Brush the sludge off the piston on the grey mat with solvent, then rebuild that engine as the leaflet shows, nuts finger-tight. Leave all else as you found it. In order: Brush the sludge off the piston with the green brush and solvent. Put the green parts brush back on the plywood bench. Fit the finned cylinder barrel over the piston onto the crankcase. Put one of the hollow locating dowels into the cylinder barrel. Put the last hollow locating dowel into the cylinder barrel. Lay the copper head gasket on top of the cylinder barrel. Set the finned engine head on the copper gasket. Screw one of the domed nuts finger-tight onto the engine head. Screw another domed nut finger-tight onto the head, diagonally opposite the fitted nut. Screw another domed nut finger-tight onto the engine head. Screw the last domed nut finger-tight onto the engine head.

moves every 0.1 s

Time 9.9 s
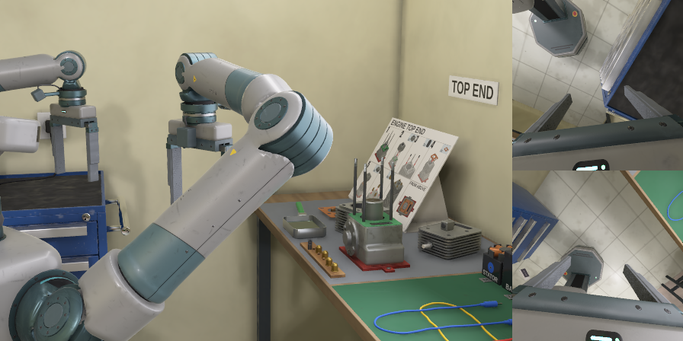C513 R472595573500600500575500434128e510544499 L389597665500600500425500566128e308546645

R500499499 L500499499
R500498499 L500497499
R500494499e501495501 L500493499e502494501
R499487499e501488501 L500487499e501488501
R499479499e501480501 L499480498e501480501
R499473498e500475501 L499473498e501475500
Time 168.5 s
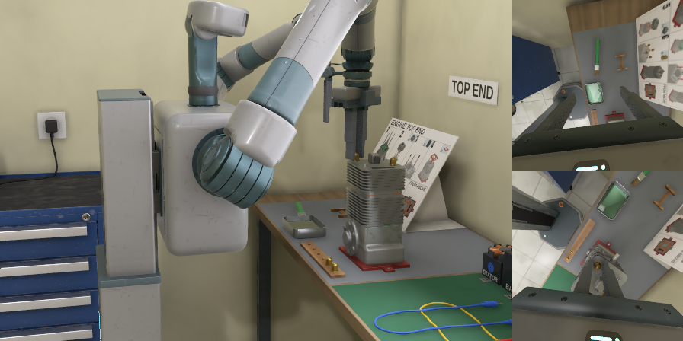C513 R559586669500600500570500572022e543485591 L535574740500600500598500521108e468544776

R500500498500426500500
R500499499500424499500
R499499499500423499500
R499499499501423500500
R499499498500423500500
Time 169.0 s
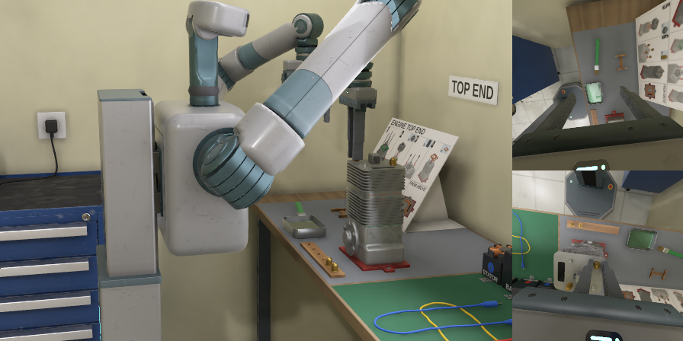C513 R560587669500600500479500598022e560496586 L535574740500600500598500521108e468544776

R500499498500423500500
R500499498500423500500e529532499
R499500499500423500500
R499499499500424500500
R499500499500423500500
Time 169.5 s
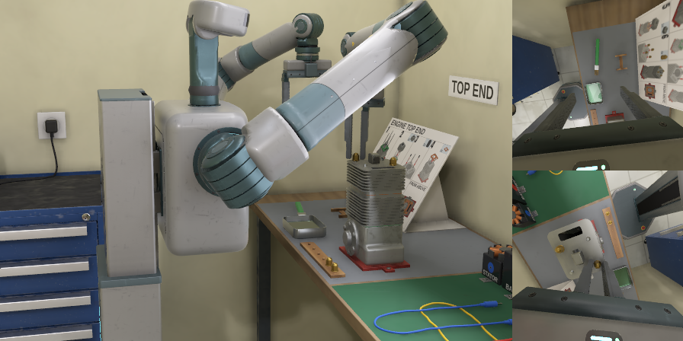C513 R560586669500600500401500516022e573509584 L535574740500600500598500521108e468544776

R499499499500423500500e520532503
R499500499500423500500
R499499498500424500500e514526504
R499499498500427500500e511521504
R499499498500431500500
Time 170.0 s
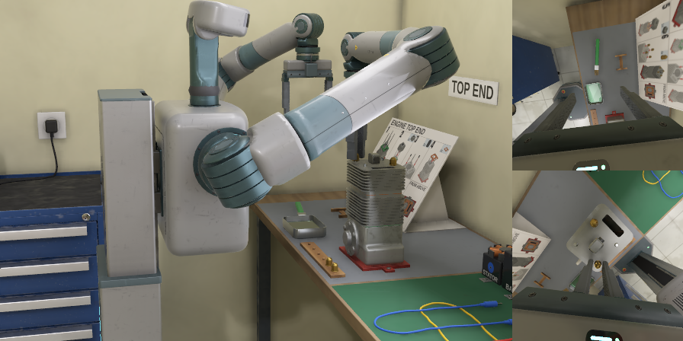C513 R560586668500600500439500421022e580521585 L535574740500600500598500521108e468544776

R499499499500432500500
R499500499500429500500e510524506
R500500499500426499500
R499500499500424499500
R499499498500423499500
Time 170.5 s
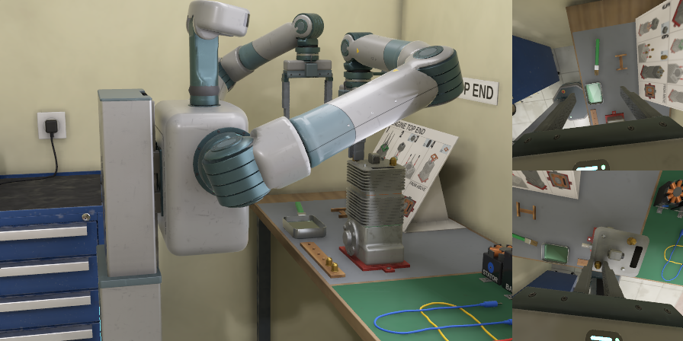C513 R560587669500600500537500407022e584530587 L535574740500600500598500521108e468544776

R499499499500423500500
R499499498500438500500
R499500499500462500500
R499499499500483499500
Re499499502
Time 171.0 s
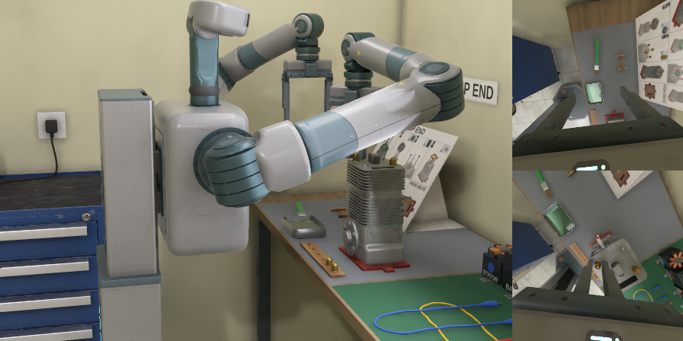C513 R560587669500600500586500449022e586537589 L535574740500600500598500521108e468544776

R499499498
hold
R499499498500506500478e497491498
R499499499500527501500e492476495
R499499499500550501500
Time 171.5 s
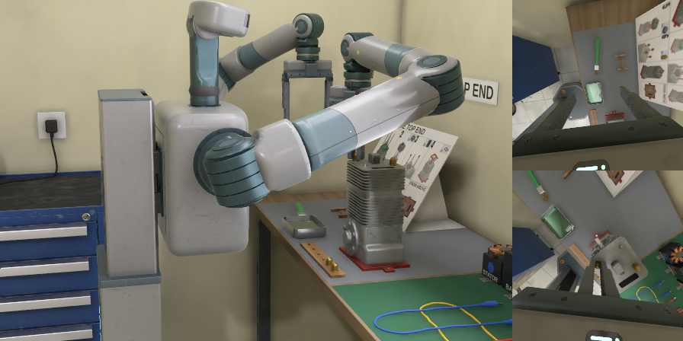C513 R560587668500600500578500438013e585534588 L535574740500600500598500521108e468544776

R499499499500568500500
R499499499500574500500e489472495
R499499499500572500500
R499499499500569500500e491480497
R499499499501569500500
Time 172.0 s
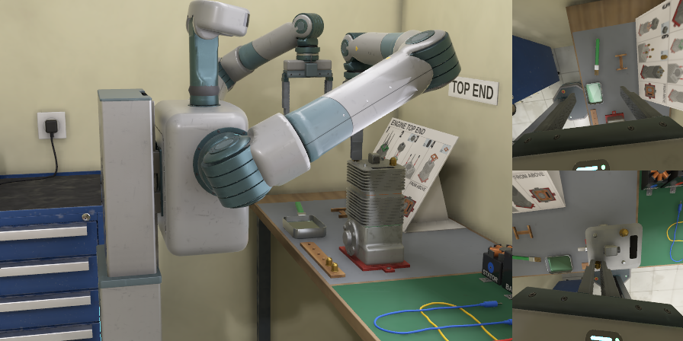C513 R560587668500600500489500401013e581522586 L535574740500600500598500521108e468544776

R499499499501572500500
R499499500501574500500
R499499500500576500500
R499499500500577500500e481472500
R499499500500577500500
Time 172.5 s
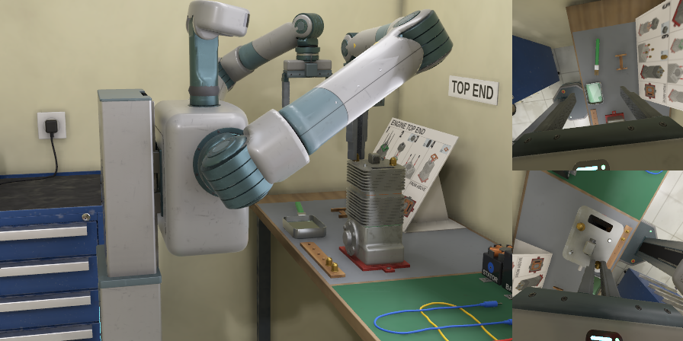C513 R560587668500600500408500461013e575513585 L535574740500600500598500521108e468544776

R499499500501577500500
R499499500500577500500e475469503
R499499500500577500500
R499499500500577499500
R499499500500577499500
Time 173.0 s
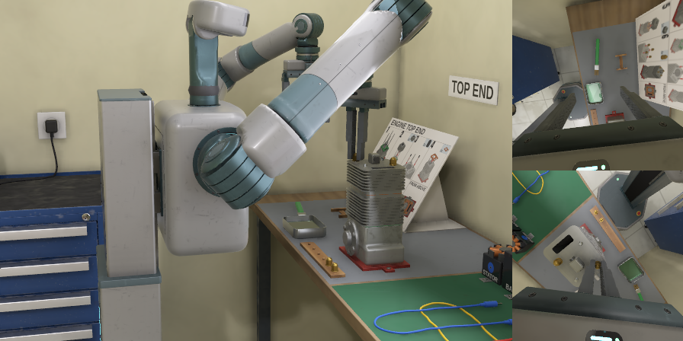C513 R560587668499600500423500564013e565500585 L535574740500600500598500521108e468544776

R499499500500577499500
R499499500500577499500e462471512
R499499500500577500500
R499499500500577500500
R499499500500577500500
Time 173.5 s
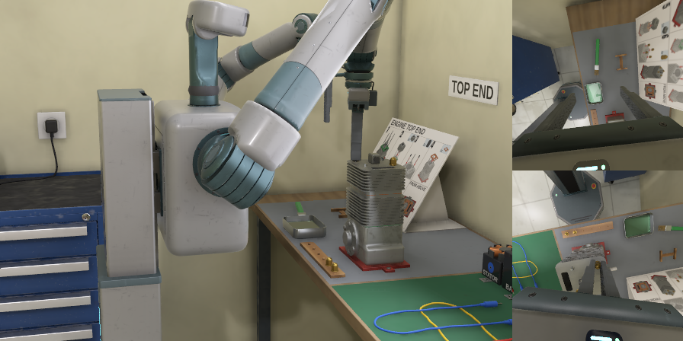C513 R560587668499600500522500598013e550489589 L535574740500600500598500521108e468544776

R499499500500577499500e453479522
R499499500500577499500
R499499500500560499500
R499499500500536499500
hold
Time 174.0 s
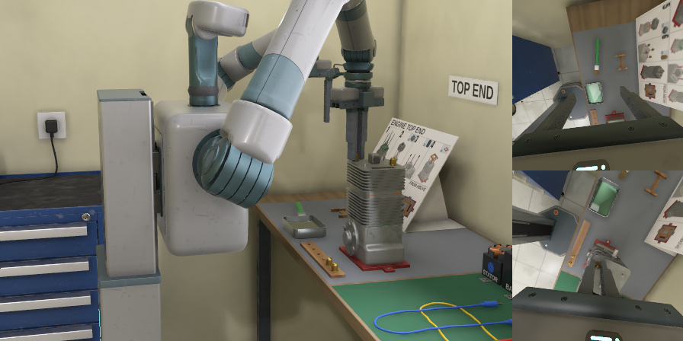C513 R560587668500600500588500548013e534482596 L535574740500600500598500521108e468544776

R499499499500504500500
hold
hold
R498499499500496500510
R498499499500490500509e515506496
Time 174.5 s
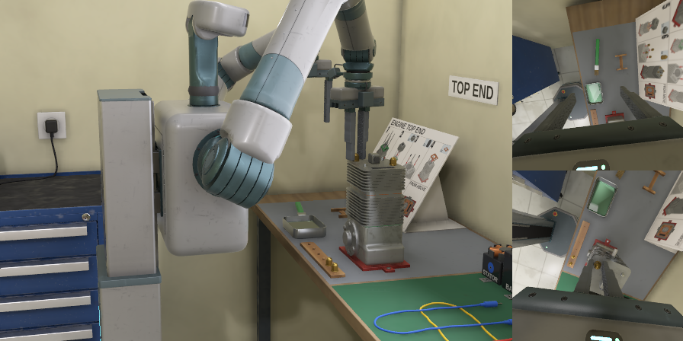C513 R560587668500600500588500547023e533481596 L535574740500600500598500521108e468544776

R498499499500472500500e540516485
R499499499500454500500
R501499498500438500500
R501499498500429500500
R499499499500425500500
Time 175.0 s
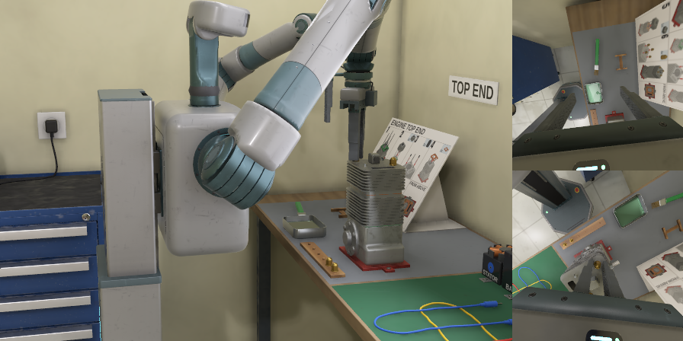C513 R560587668500600500534500594022e549488589 L535574740500600500598500521108e468544776

R499499499500423500500
R499499499501423500500
R500499499501423500500
R500499498500423500500
R499499498500423500500
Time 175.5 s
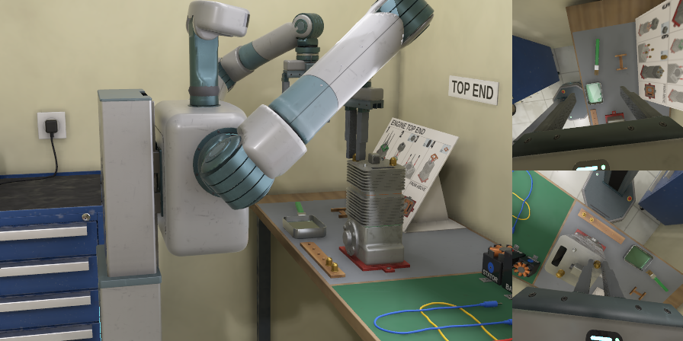C513 R560587668500600500440500580022e566501585 L535574740500600500598500521108e468544776

R499499499500423499500e526532500
R499499499500424500500
R499500499500423500500
R499500498500423500500e521531503
R499500498500423500500
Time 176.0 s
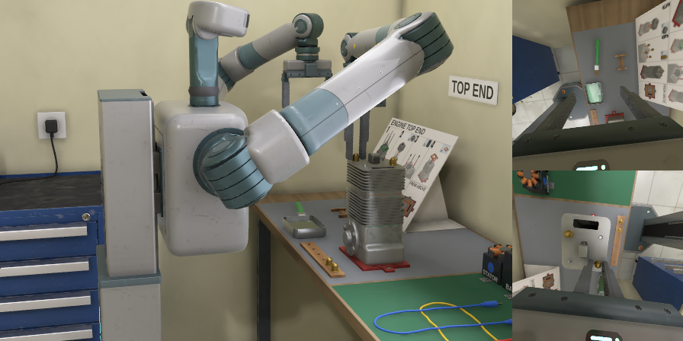C513 R560587669500600500404500472022e576514585 L535574740500600500598500521108e468544776

R499499498500424500500
R499499499500427500500e511522504
R499499499500431500500
R499499499500432499500
R499499499500429500500e510523506
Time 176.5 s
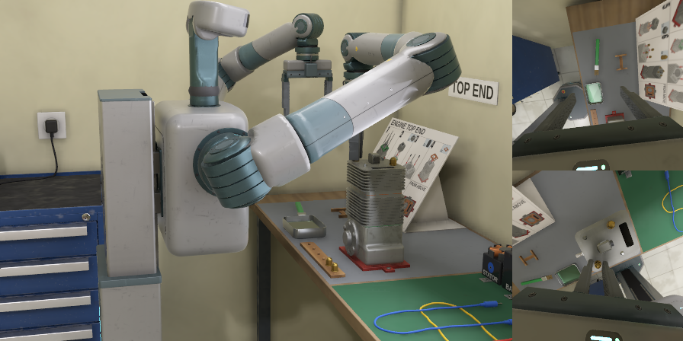C513 R560587668500600500473500404022e581523586 L535574740500600500598500521108e468544776

R499499499500426500500
R500500498500424500500
R499500498500423499500
R499500498500423499500e507524508
R499499499500438499500
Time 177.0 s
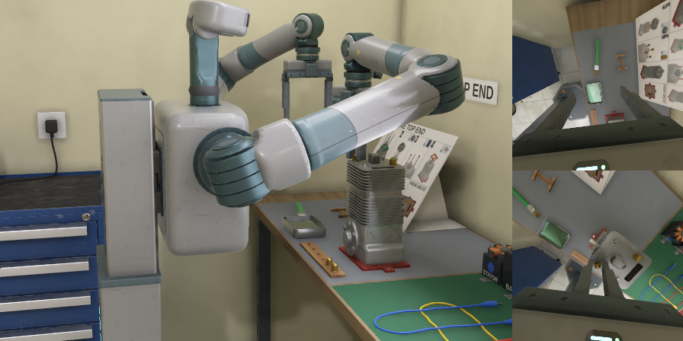C513 R560587668500600500572500431022e585534588 L535574740500600500598500521108e468544776

R499499499500462500500
R499499499500483500500
hold
hold
hold
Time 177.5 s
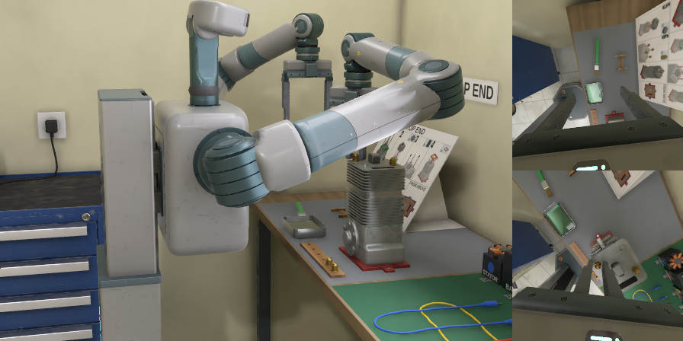C513 R560587669500600500587500450022e586536589 L535574740500600500598500521108e468544776

R499499498500503500478
R499499498500509500500
R499499499500526500500
R499499499500543500500
R499499499500559500500
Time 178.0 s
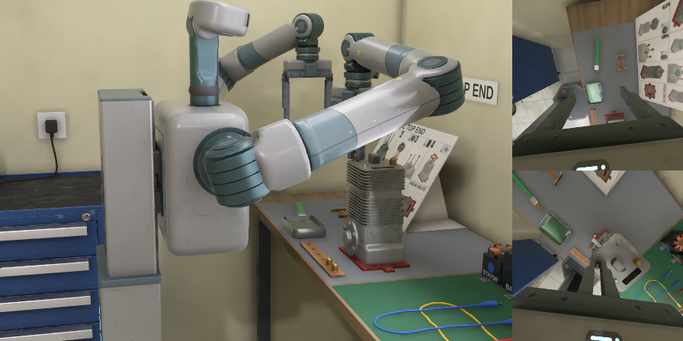C513 R560587668500600500573500431013e585535588 L535574740500600500598500521108e468544776

R499499499500567500500e492478496
R498499499500571500500
R498499499500572500500
R498499499500572500500
R498499499501572500500e489476496
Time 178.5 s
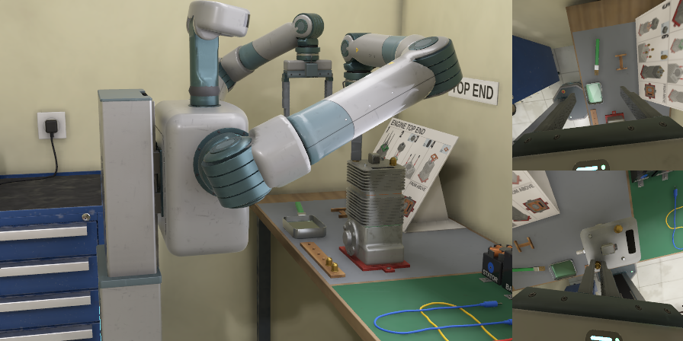C513 R560587668500600500473500404013e582525586 L535574740500600500598500521108e468544776

R498499500501572500500
R498499500501573500500
R498499500501573500500e485473498
R498499500501573500500
R498499500501572500500
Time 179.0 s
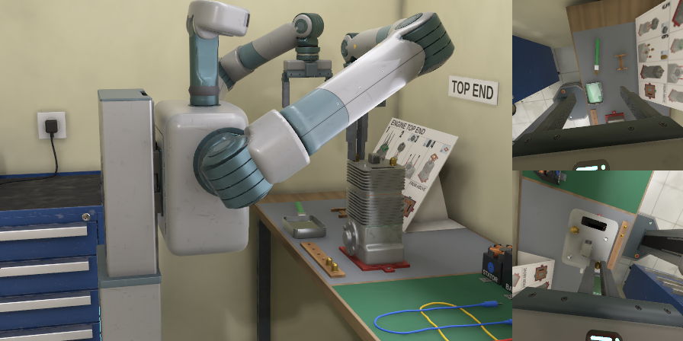C513 R560587668500600500403500474013e576514585 L535574740500600500598500521108e468544776

R499499500501572500500e479472501
R499499500501572500500
R499499500500573500500
R499499500500573500500
R499499500500573500500e471471507
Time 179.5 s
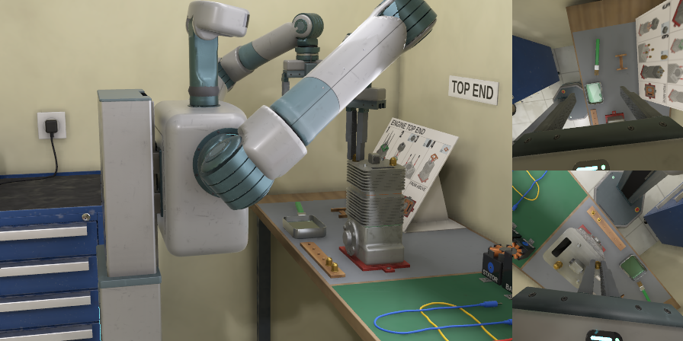C513 R560587668499600500428500570013e567503585 L535574740500600500598500521108e468544776

R499499500500572499500
R499499500500572499500
R499499500500572499500
R499499500500572500500
R499499500500573500500
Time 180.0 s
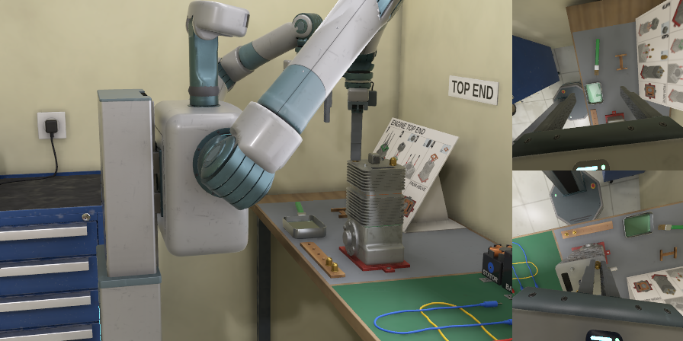C513 R560587668500600500522500598013e554491587 L535574740500600500598500521108e468544776

R499499500500569500500
R499499499500550499500
R499499499500528499500
hold
R500499499500504500500
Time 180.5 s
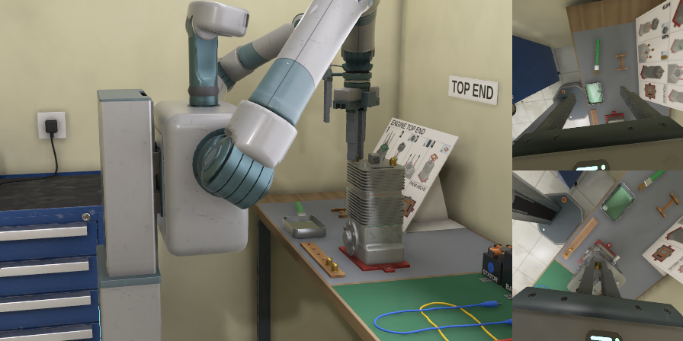C513 R560587669500600500569500573014e544485591 L535574740500600500598500521108e468544776

hold
hold
hold
R500499498500500500514
hold
